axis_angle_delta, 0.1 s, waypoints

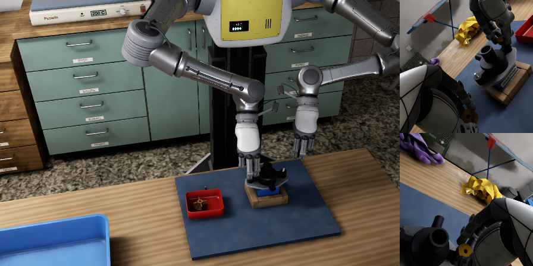R 607 -98 131, 0 0 -100, 98 -19 0, 17, tips 16 33 133, 26 64 135, 7 68 135, -11 47 60. L 538 68 126, 0 0 -100, -96 28 0, 17, tips 16 -33 134, 26 -66 135, 7 -67 135, -11 -47 60. Base. Camera 1642 -366 1061, -80 9 -59, 13 99 -3

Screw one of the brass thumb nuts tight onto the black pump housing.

right position: -0.2 -0.2 0.0; rotation: -0.66 0.64 0.40 0.2; gripper: 0.3; thumb: 0.0 -0.1 0.0; index: 0.0 0.1 0.0; middle: 0.0 -0.1 0.0; ring: 0.0 0.0 0.0
left position: 0.0 0.0 0.0; rotation: -0.53 -0.83 -0.16 0.1; gripper: 0.2; thumb: 0.1 -2.6 -0.9; index: -0.3 1.4 -0.5; middle: 0.0 1.0 -0.4; ring: 0.0 0.0 0.0
base: 0.0 0.0 0.0
